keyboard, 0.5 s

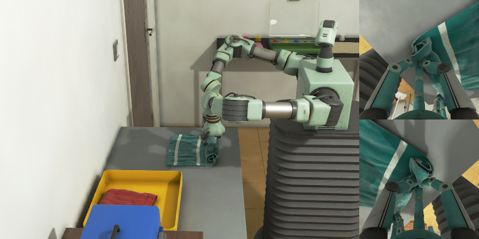R 136 1039 1928, 7 100 -1, 100 -7 -4, 8, tips 0 -11 146, 10 8 146, -11 6 147. L 130 1038 1761, 7 100 0, -100 7 4, 4, tips 0 8 147, 8 -6 147, -9 -5 147. Base. Camera 1891, -1 45 89, 100 2 0

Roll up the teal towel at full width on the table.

R> a2 r1 q1 l12 z22 L> a1 r2 l12 z34
